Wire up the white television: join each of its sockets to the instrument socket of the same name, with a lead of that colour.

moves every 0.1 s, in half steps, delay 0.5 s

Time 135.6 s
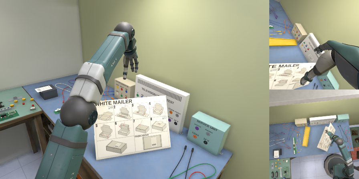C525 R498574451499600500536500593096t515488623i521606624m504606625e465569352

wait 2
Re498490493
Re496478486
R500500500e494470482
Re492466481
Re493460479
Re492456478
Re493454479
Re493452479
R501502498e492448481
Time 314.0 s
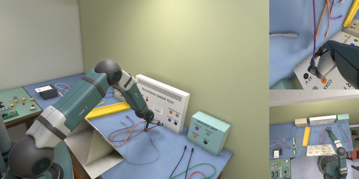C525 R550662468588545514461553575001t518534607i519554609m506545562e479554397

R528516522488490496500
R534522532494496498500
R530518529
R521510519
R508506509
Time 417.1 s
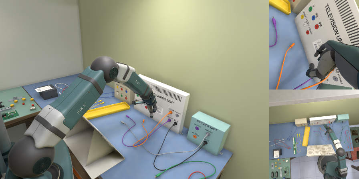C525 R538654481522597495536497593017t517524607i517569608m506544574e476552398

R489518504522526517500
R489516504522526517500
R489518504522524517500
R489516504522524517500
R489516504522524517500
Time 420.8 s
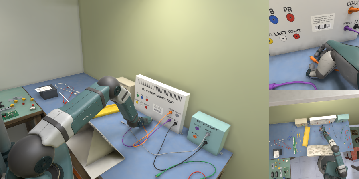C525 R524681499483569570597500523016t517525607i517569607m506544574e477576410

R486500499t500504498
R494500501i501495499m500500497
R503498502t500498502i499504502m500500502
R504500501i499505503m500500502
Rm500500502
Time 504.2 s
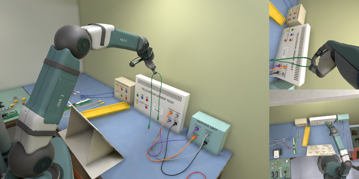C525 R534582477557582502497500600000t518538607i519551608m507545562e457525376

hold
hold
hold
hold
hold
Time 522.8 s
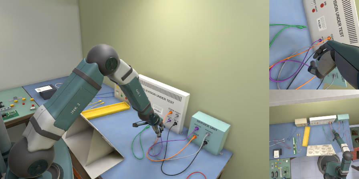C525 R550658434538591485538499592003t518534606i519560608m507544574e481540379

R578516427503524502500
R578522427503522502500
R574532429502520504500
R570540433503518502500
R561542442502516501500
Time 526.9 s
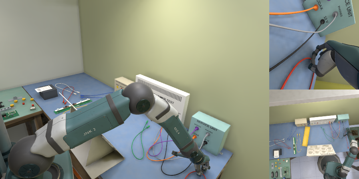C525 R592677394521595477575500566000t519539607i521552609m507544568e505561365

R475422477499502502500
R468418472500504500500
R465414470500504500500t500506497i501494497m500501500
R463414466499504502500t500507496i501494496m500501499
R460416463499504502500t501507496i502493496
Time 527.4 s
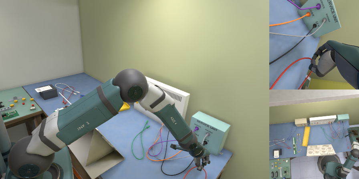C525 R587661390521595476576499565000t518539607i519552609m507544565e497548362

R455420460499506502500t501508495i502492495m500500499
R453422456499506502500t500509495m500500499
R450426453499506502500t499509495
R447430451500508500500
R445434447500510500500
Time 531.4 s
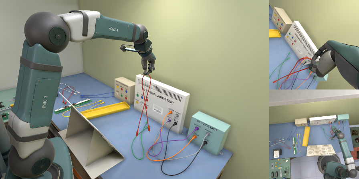C525 R519576457507600496551500586000t518539607i519552609m507545563e449518363

R461504569502494504500
R467504558502496504500t501508495i502493495
R473504550503498502500t500507496i501494496
R478502541503498502500t500505497i500496497
R481500531502498501500m500500501
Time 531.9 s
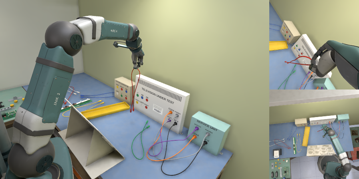C525 R506578482503600499544500590000t518539607i519552609m507545563e453525377

R487500523502498501500t500505497
R493500512m500500502
R496500505
hold
Ri500495497
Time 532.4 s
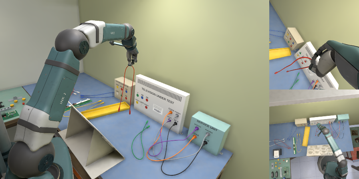C525 R499579495500600500541500591000t518539607i520552609m507545563e454530386

R500500500
hold
hold
hold
hold
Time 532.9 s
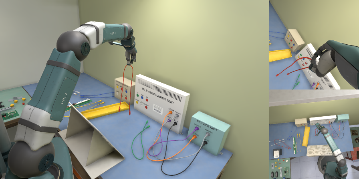C525 R498579497500600500541500591000t518539607i519552608m507545565e454531388

hold
hold
hold
hold
hold
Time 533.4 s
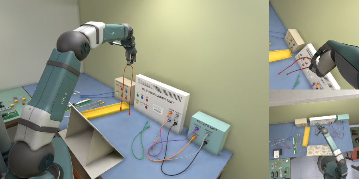C525 R498579497500600500541500591000t518539607i519552608m507545565e454531388

hold
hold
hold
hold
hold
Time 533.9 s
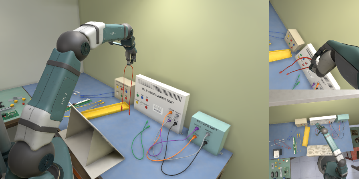C525 R498579497500600500541500591000t518539607i519552608m507545565e454531388

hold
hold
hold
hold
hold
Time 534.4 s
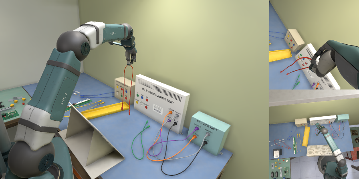C525 R498579497500600500541500591000t518539607i519552608m507545565e454531388

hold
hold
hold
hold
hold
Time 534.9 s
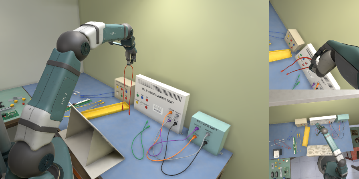C525 R498579497500600500541500591000t518539607i519552608m507545565e454531388

R503508505
R509518512
R512524517
R514526518
R512528517
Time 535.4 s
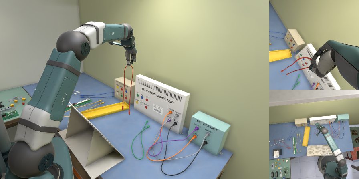C525 R498579497500600500541500591000t518539607i519552608m507545565e454531388

R512528517
R514528518500502500500
R514526518
R512526514
R508524509
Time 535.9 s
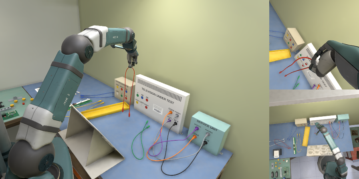C525 R501585501500600500541500591000t518539607i519552608m507545565e456535392

R502522501
R495520493
R491518488
R491516485
R491518485
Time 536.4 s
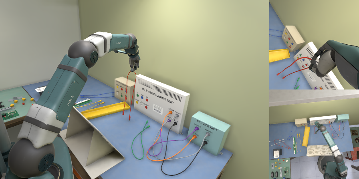C525 R504593505500600500542500591000t518539607i519552608m507545565e458540397

R491518485
R493520479
R497524475
R503528467500502500500
R505532461500504500500
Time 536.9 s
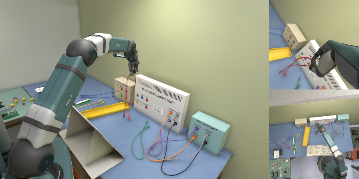C525 R502598502500600500542500591000t518539607i519552608m507545565e457537394

R508532458500504500500
R508532458500504500500
R508534458499504502500
R509534456499504502500
R512538453500506500500
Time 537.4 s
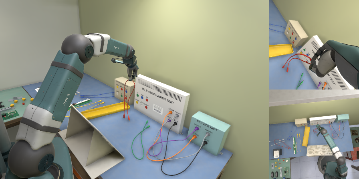C525 R502605495500600500543500590000t518539607i519552608m507545565e456532389

R512544449500506500500
R511548445500506500500
R512548443500506500500
R512548443500506500500
R512550443499508502500
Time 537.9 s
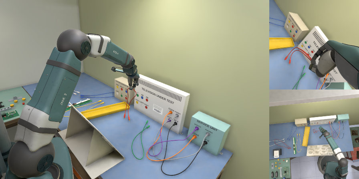C525 R504615483500600500547500588000t518539607i519552608m507545565e455529383

R515552443499508502500
R513552444500508500500
R515554446500508500500
R514556447498508499500
R515558446498508499500
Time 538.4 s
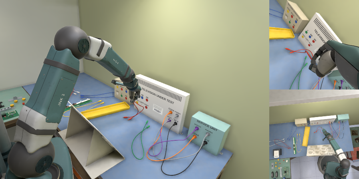C525 R507628468500600500553500585000t518539607i519552608m507545565e456526379

R515560446500508500500
R515560448500510500500
R516558451500508500500
R516556451498508499500
R516552457500508500500
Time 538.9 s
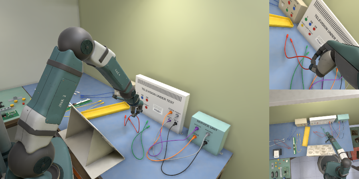C525 R510643453500600500559500581000t518539607i519552608m507545565e460527378

R515552461500508500500
R513552464500508500500
R513550464500508500500
R513548467500506500500
R514546473500506500500
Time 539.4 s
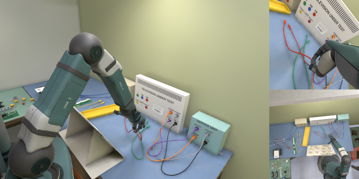C525 R514659440500600500566500576000t518539607i519552608m507545565e467532380

R510542480
R507534488500502500500
R506526492
R504514495
R501504498500500500500
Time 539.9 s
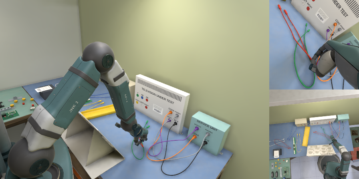C525 R517673431500600500571500571000t518539607i519552608m507545565e475539384

hold
R500500500
hold
hold
hold
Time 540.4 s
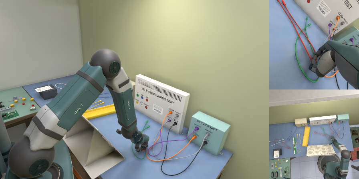C525 R519679430501600500571500570000t518539607i519552608m507545565e479543386

hold
hold
Rt500501498i500500498m500500502
Rt500494500i499508499m500498504
Rt499489499i498514499m499499508
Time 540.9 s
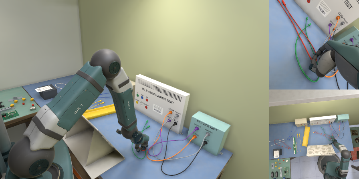C525 R519679430500600500571500570000t518539607i519552608m507545565e479543386

hold
Rt500493500m500500505
Rm500500502
hold
hold
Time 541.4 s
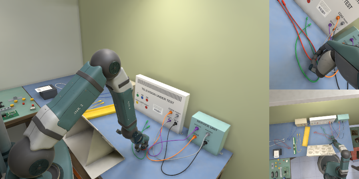C525 R519679430500600500571500570002t518534607i518559607m507543569e479543386

hold
hold
hold
hold
R498500506
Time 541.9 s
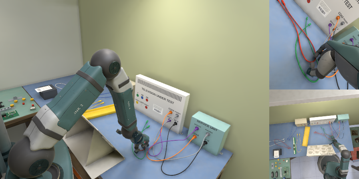C525 R519679430500600500571500570012t518528607i517566607m506543574e479543386

R493502512500498500500
R489500517500496500500
R489496517500496500500
R492488517500496500500
R494480518500496500500
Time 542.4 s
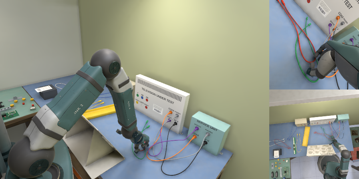C525 R518679430500600500571500570012t518528607i517566607m506543574e479543386

R498468516
R499460514500498500500
R500452513
R503448512
R504452511500498500500
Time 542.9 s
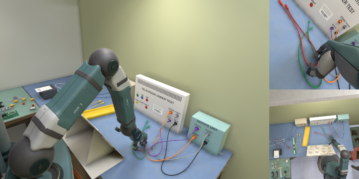C525 R516676435500600500569500573012t518528607i517566607m506543574e476542387

R503460510
R501476506
hold
R500500500
R500500500
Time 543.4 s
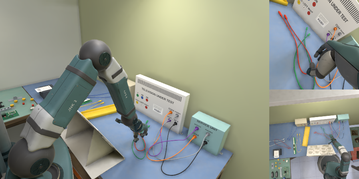C525 R517664438500600500567500574012t518528607i517566607m506543574e470535382

R500494500
R498466499
R497434498
R494410495
R492400497
R492396497
